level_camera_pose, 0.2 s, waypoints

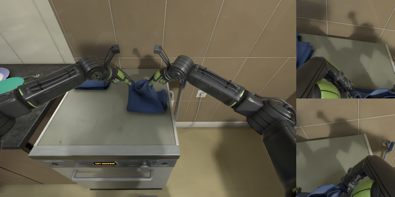R 13 410 505, -64 76 8, 33 18 93, 0, tips 13 37 125, 23 52 125, 6 51 126, -10 43 56, -22 42 51. L -91 407 503, 65 76 9, 34 -18 -92, 0, tips 13 -40 125, 24 -52 126, 5 -51 126, -10 -43 56, -22 -42 51. Base. Head 0 46. Camera 529, 0 72 69, 100 0 0
R503603376436576508533518593000t500500500i500500500m500500500r500500500l500500500 L477602376565576509534482408000t500500500i500500500m500500500r500500500l500500500 B500500500 E500500

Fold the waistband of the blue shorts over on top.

R503605380434574512544526586000t505527488i498488495m498486492l501500500 L477604379566574513545475414000t505471487i496513494m500513492l501500500
